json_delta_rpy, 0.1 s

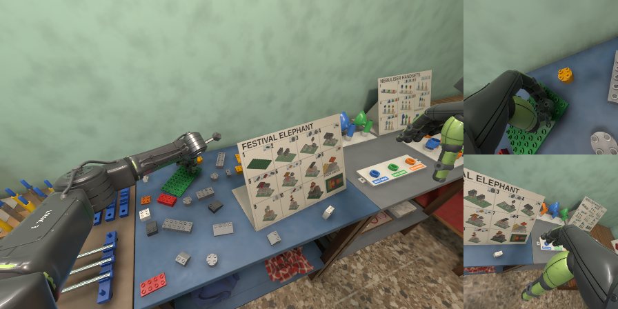R 451 -309 356, -1 0 -100, 100 1 -1, 96, tips 15 -12 123, 21 106 124, 4 106 125, -13 107 122, -28 104 102. L 639 279 41, 2 -1 -100, -65 -76 -1, 25, tips 15 -27 124, 23 -67 125, 7 -67 125, -10 -43 56, -22 -42 51. Base. Camera 107 13 598, 75 13 -65, 17 -99 0

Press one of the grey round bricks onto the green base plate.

{"left": {"position": {"x": 0.8, "y": 0.4, "z": -1.0}, "grip": 0.10}}
